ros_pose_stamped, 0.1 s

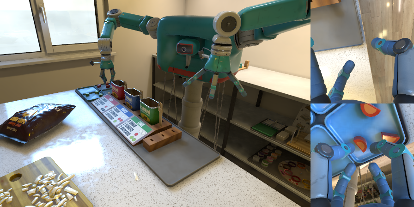R 301 -429 59, 0 1 -100, -100 -4 0, 33, tips 0 -24 123, 24 0 123, 0 23 123, -24 0 123. L 390 300 208, 1 -4 -100, -92 -39 0, 40, tips 0 26 123, 95 0 110, 0 -26 123, -96 0 109. Base. Camera 976 567 449, -68 -60 -42, -67 74 2
right_pose: {position: {x: 0.3010, y: -0.4292, z: 0.0594}, orientation: {x: -0.722, y: 0.692, z: 0.003, w: 0.004}}
right_gripper: {position: 0.0334}
right_thumb: {thumb_x: 0.0000, thumb_y: -0.0235, thumb_z: 0.1230}
right_index: {index_x: 0.0235, index_y: 0.0000, index_z: 0.1233}
right_middle: {middle_x: 0.0000, middle_y: 0.0233, middle_z: 0.1234}
right_ring: {ring_x: -0.0235, ring_y: 0.0000, ring_z: 0.1229}
left_pose: {position: {x: 0.3903, y: 0.3001, z: 0.2076}, orientation: {x: 0.833, y: -0.553, z: 0.017, w: 0.012}}
left_gripper: {position: 0.0395}
left_thumb: {thumb_x: 0.0000, thumb_y: 0.0264, thumb_z: 0.1230}
left_index: {index_x: 0.0951, index_y: 0.0000, index_z: 0.1096}
left_middle: {middle_x: 0.0000, middle_y: -0.0265, middle_z: 0.1231}
left_ring: {ring_x: -0.0959, ring_y: 0.0000, ring_z: 0.1087}
base: {forward: 0.0000, left: 0.0000, turn_left: 0.000}

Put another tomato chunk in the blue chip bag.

right_pose: {position: {x: 0.3066, y: -0.4317, z: 0.0351}, orientation: {x: -0.725, y: 0.689, z: -0.001, w: 0.003}}
right_gripper: {position: 0.0331}
right_thumb: {thumb_x: 0.0000, thumb_y: -0.0234, thumb_z: 0.1230}
right_index: {index_x: 0.0236, index_y: 0.0000, index_z: 0.1233}
right_middle: {middle_x: 0.0000, middle_y: 0.0228, middle_z: 0.1234}
right_ring: {ring_x: -0.0231, ring_y: 0.0000, ring_z: 0.1229}
left_pose: {position: {x: 0.3912, y: 0.2997, z: 0.2087}, orientation: {x: 0.833, y: -0.552, z: 0.017, w: 0.012}}
left_gripper: {position: 0.0396}
left_thumb: {thumb_x: 0.0000, thumb_y: 0.0265, thumb_z: 0.1230}
left_index: {index_x: 0.0967, index_y: 0.0000, index_z: 0.1080}
left_middle: {middle_x: 0.0000, middle_y: -0.0266, middle_z: 0.1230}
left_ring: {ring_x: -0.0961, ring_y: 0.0000, ring_z: 0.1093}
